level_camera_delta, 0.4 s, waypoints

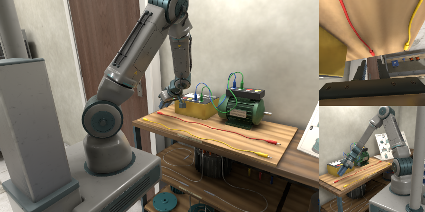R 3 335 1013, -39 71 59, -83 1 -56, 28. Camera 406, -2 31 95, 100 6 0

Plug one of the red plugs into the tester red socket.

R481542526500499500500
